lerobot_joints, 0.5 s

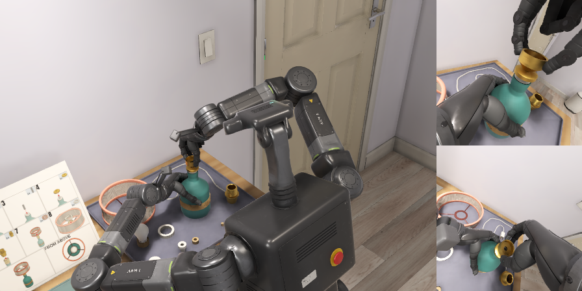R joints 136 22 -96 109 84 -90 95, 494 -28 966, 0 0 -100, 99 -16 0, 33, tips 15 22 124, 24 71 125, 6 70 125, -10 42 57, -22 41 52. L joints 80 40 -71 105 97 -38 39, 492 -32 837, -40 -71 -58, -86 51 -2, 96, tips 16 12 122, 22 -105 124, 5 -97 126, -12 -97 122, -28 -97 106. Torso joints 138. Base. Camera -534 694 1910, 63 -51 -58, -65 -76 -3
{"right_j1.pos": 136.1, "right_j2.pos": 21.8, "right_j3.pos": -96.1, "right_j4.pos": 108.5, "right_j5.pos": 83.9, "right_j6.pos": -89.5, "right_j7.pos": 95.0, "right_grip.pos": 35, "right_thumb_x.pos": 15.1, "right_thumb_y.pos": 22.4, "right_thumb_z.pos": 124.1, "right_index_x.pos": 23.6, "right_index_y.pos": 70.9, "right_index_z.pos": 124.8, "right_middle_x.pos": 5.9, "right_middle_y.pos": 70.2, "right_middle_z.pos": 125.2, "right_ring_x.pos": -9.9, "right_ring_y.pos": 41.9, "right_ring_z.pos": 56.9, "right_little_x.pos": -21.7, "right_little_y.pos": 40.8, "right_little_z.pos": 51.8, "left_j1.pos": 79.8, "left_j2.pos": 39.8, "left_j3.pos": -70.9, "left_j4.pos": 104.8, "left_j5.pos": 97.4, "left_j6.pos": -38.2, "left_j7.pos": 39.0, "left_grip.pos": 100, "left_thumb_x.pos": 16.0, "left_thumb_y.pos": 12.4, "left_thumb_z.pos": 122.4, "left_index_x.pos": 21.9, "left_index_y.pos": -105.0, "left_index_z.pos": 124.5, "left_middle_x.pos": 4.7, "left_middle_y.pos": -97.2, "left_middle_z.pos": 125.9, "left_ring_x.pos": -11.9, "left_ring_y.pos": -96.9, "left_ring_z.pos": 121.9, "left_little_x.pos": -27.9, "left_little_y.pos": -96.9, "left_little_z.pos": 106.2, "t1.pos": 138.3, "forward.pos": 0.0, "left.pos": 0.0, "turn_left.pos": 0.0}

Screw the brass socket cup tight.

{"right_j1.pos": 143.4, "right_j2.pos": 1.1, "right_j3.pos": -111.7, "right_j4.pos": 83.5, "right_j5.pos": 110.9, "right_j6.pos": -108.0, "right_j7.pos": 141.3, "right_grip.pos": 19, "right_thumb_x.pos": 16.1, "right_thumb_y.pos": 38.7, "right_thumb_z.pos": 120.4, "right_index_x.pos": 22.5, "right_index_y.pos": 62.9, "right_index_z.pos": 123.0, "right_middle_x.pos": 6.3, "right_middle_y.pos": 60.8, "right_middle_z.pos": 122.2, "right_ring_x.pos": -10.0, "right_ring_y.pos": 41.8, "right_ring_z.pos": 56.6, "right_little_x.pos": -21.2, "right_little_y.pos": 40.6, "right_little_z.pos": 52.0, "left_j1.pos": 79.8, "left_j2.pos": 39.6, "left_j3.pos": -70.9, "left_j4.pos": 104.2, "left_j5.pos": 97.7, "left_j6.pos": -38.3, "left_j7.pos": 38.8, "left_grip.pos": 86, "left_thumb_x.pos": 13.5, "left_thumb_y.pos": 7.4, "left_thumb_z.pos": 123.3, "left_index_x.pos": 20.1, "left_index_y.pos": -98.8, "left_index_z.pos": 126.8, "left_middle_x.pos": 4.1, "left_middle_y.pos": -92.7, "left_middle_z.pos": 126.0, "left_ring_x.pos": -11.7, "left_ring_y.pos": -94.3, "left_ring_z.pos": 122.5, "left_little_x.pos": -27.9, "left_little_y.pos": -97.0, "left_little_z.pos": 106.4, "t1.pos": 138.3, "forward.pos": 0.0, "left.pos": -0.1, "turn_left.pos": 0.0}
